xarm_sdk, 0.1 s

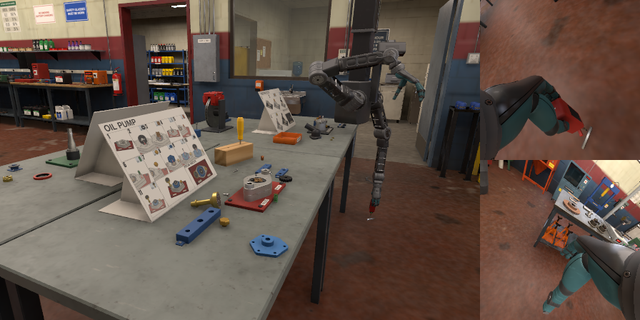R 354 -419 1095, 0 0 -100, 100 0 0, 96, tips 15 -12 123, 21 106 124, 4 106 125, -13 107 122. L 134 341 188, -11 32 -94, -30 89 34, 36, tips 14 -21 124, 20 -71 125, 3 -72 125, -13 -64 121. Base. Camera 568 -2163 1237, -55 78 -29, 82 58 1
right.set_servo_cartesian([353.7, -419.1, 1095.0, 180.0, 0.0, 90.0])
right.set_gripper_position(850)
right.move_thumb(15.0, -12.1, 123.1)
right.move_index(21.1, 105.7, 124.2)
right.move_middle(4.0, 106.3, 125.3)
right.move_ring(-12.5, 106.7, 121.6)
left.set_servo_cartesian([134.0, 340.5, 188.4, 160.4, 0.1, -161.4])
left.set_gripper_position(316)
left.move_thumb(14.3, -21.1, 124.3)
left.move_index(20.2, -71.4, 125.2)
left.move_middle(3.2, -72.2, 125.4)
left.move_ring(-12.8, -64.4, 121.2)
base.move(0.0, 0.0, 0.0)

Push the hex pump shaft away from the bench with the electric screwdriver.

right.set_servo_cartesian([353.5, -418.2, 1094.6, 180.0, 0.0, 90.0])
left.set_servo_cartesian([114.4, 360.3, 189.5, 160.4, 0.1, -161.4])
left.set_gripper_position(183)
left.move_thumb(17.8, -60.1, 109.3)
left.move_index(19.9, -45.7, 116.3)
left.move_middle(4.3, -58.1, 121.2)
left.move_ring(-12.1, -64.1, 121.1)
base.move(-0.2, 0.0, 0.0)
